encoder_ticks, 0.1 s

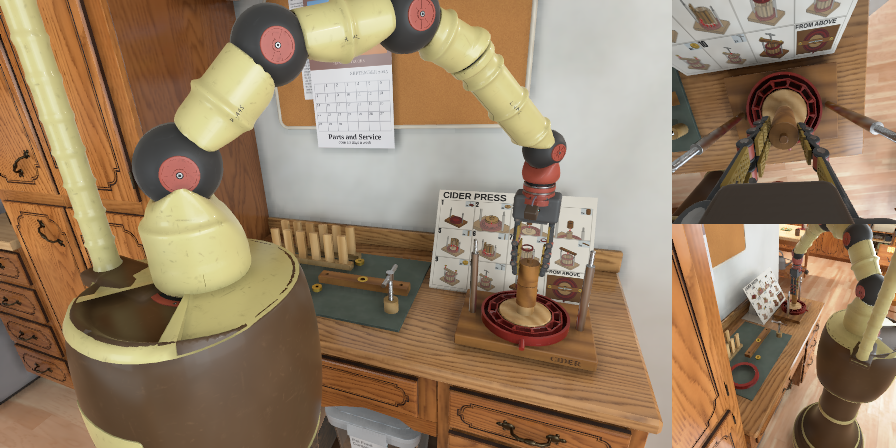R joints 38 47 26 62 1 45 -41, 598 -432 189, 0 1 -100, 4 -100 -1, 42. Torso joints 415. Base. Camera -343 -541 699, 76 52 -39, 53 -84 -9
2475,2578,2349,2758,2058,2555,1586,42,415,0,0,2048

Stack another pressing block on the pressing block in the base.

2476,2582,2350,2756,2058,2551,1585,32,415,0,0,2048
